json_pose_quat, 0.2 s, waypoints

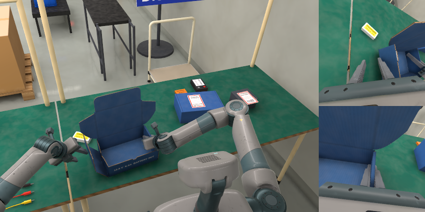R 658 37 34, 78 16 -60, 20 -98 0, 9. L 568 366 80, 46 -37 -81, 19 -85 50, 46. Base. Camera -318 268 1077, 74 -22 -64, -25 -97 4
{"right": {"position": [0.658, 0.037, 0.034], "rotation": [0.044, -0.890, -0.092, -0.445], "gripper": 0.009}, "left": {"position": [0.568, 0.366, 0.080], "rotation": [0.231, 0.938, 0.153, 0.207], "gripper": 0.046}, "base": [0.000, 0.000, 0.000]}

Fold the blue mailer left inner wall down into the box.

{"right": {"position": [0.660, 0.037, 0.031], "rotation": [0.046, -0.882, -0.091, -0.460]}, "left": {"position": [0.585, 0.340, 0.089], "rotation": [0.278, 0.920, 0.163, 0.223], "gripper": 0.053}}
